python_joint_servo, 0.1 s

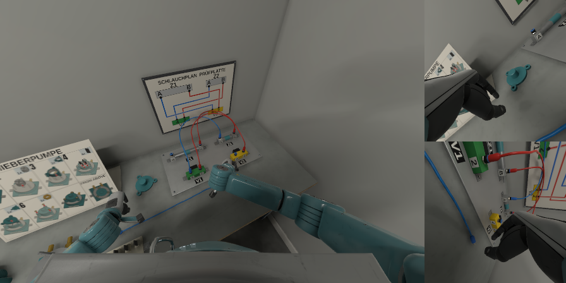R joints 33 12 -71 89 -14 -97 32, 429 -122 92, 7 -69 -72, 96 24 -14, 10, tips 15 29 124, 15 65 125, 7 44 74. L joints -31 36 -12 124 -24 -63 72, 289 355 72, 14 13 -98, -86 -48 -18, 10, tips 15 -29 124, 16 -65 125, 6 -44 74. Torso joints 493. Base. Head 0 49. Camera 100 0 688, 66 0 -75, 0 -100 0
right.servo_j([0.584, 0.204, -1.239, 1.550, -0.249, -1.689, 0.565])
right.gripper.move(0.010)
right.move_thumb(0.015, 0.029, 0.124)
right.move_index(0.015, 0.065, 0.125)
right.move_middle(0.007, 0.044, 0.074)
left.servo_j([-0.540, 0.634, -0.214, 2.165, -0.420, -1.094, 1.259])
left.gripper.move(0.010)
left.move_thumb(0.015, -0.029, 0.124)
left.move_index(0.016, -0.065, 0.125)
left.move_middle(0.006, -0.044, 0.074)
torso.move(0.493)
base.move(0.000, 0.000, 0.000)
head.move(0.000, 0.852)

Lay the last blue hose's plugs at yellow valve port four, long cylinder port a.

right.servo_j([0.581, 0.242, -1.223, 1.591, -0.246, -1.671, 0.573])
right.gripper.move(0.011)
right.move_index(0.015, 0.064, 0.125)
left.servo_j([-0.580, 0.652, -0.236, 2.224, -0.458, -1.234, 1.161])
left.gripper.move(0.011)
left.move_index(0.015, -0.066, 0.126)
left.move_middle(0.006, -0.044, 0.073)
head.move(-0.002, 0.851)
